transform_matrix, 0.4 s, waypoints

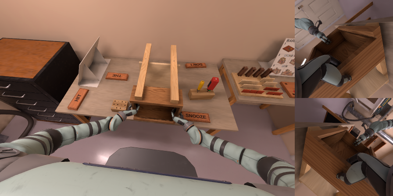R 445 -145 896, 98 -1 -19, 1 100 0, 7, tips 15 31 104, 19 50 105, 2 51 105. L 465 142 895, 98 1 -18, -1 100 1, 7, tips 15 -30 104, 18 -50 106, 2 -50 105. Base. Head 6 56. Camera 72 8 1567, 56 6 -83, 11 -99 0
right matrix: -0.190 0.010 0.982 0.445 0.000 1.000 -0.011 -0.145 -0.982 -0.002 -0.190 0.896; gripper: 0.007; thumb: 0.015 0.031 0.104; index: 0.019 0.050 0.105; middle: 0.002 0.051 0.105
left matrix: -0.182 -0.005 0.983 0.465 0.004 1.000 0.006 0.142 -0.983 0.005 -0.182 0.895; gripper: 0.007; thumb: 0.015 -0.030 0.104; index: 0.018 -0.050 0.106; middle: 0.002 -0.050 0.105
base: 0.000 0.000 0.000
head: 0.112 0.969

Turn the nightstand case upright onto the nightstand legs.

right matrix: -0.282 0.012 0.959 0.437 0.005 1.000 -0.010 -0.146 -0.959 0.002 -0.282 0.969; gripper: 0.000; thumb: 0.018 0.067 0.081; index: 0.016 0.022 0.089; middle: 0.004 0.035 0.098
left matrix: -0.274 -0.005 0.962 0.456 -0.004 1.000 0.004 0.138 -0.962 -0.003 -0.274 0.966; gripper: 0.000; thumb: 0.018 -0.067 0.080; index: 0.015 -0.020 0.089; middle: 0.004 -0.037 0.097
